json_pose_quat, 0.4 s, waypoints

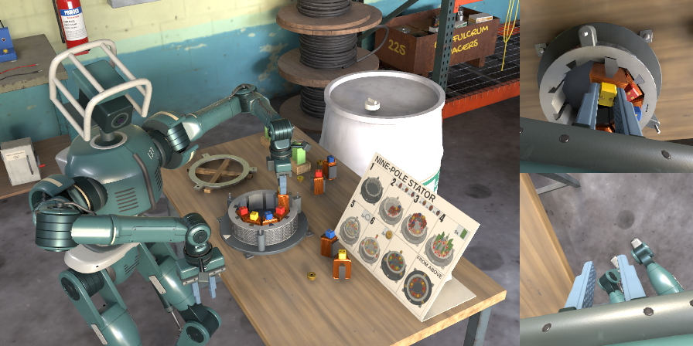R 442 -140 133, 0 0 -100, -52 -86 -1, 30. L 371 354 145, 0 0 -100, 64 -77 0, 20. Base. Camera 1164 -901 1130, -49 70 -53, 84 55 -5
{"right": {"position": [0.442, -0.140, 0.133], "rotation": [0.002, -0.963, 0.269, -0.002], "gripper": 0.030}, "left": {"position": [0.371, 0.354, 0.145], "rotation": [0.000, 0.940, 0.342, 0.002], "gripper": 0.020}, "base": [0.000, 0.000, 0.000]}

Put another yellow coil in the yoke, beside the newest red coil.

{"right": {"rotation": [0.004, -0.963, 0.270, 0.003]}, "left": {"position": [0.371, 0.353, 0.136], "gripper": 0.000}}
